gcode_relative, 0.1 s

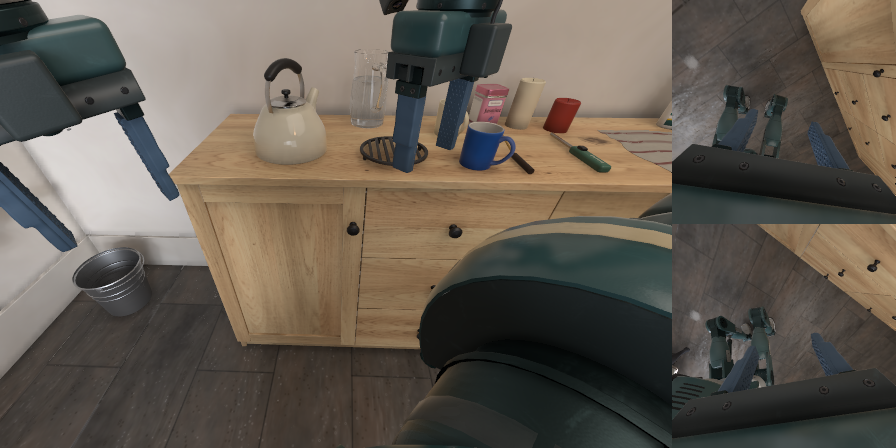R 244 -337 1024, 0 0 -100, 0 -100 0, 73. L 359 -60 1018, 2 -12 -99, 2 -99 12, 71. Camera 92 -59 1152, 58 -54 -61, -68 -73 0

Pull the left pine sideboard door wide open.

T1 G91 G1 X0.0 Y0.0 Z0.0 A0.0 B0.0 C0.0 S53.3
T2 G91 G1 X5.3 Y-7.3 Z-8.0 A-3.8 B-0.3 C0.9 S55.6
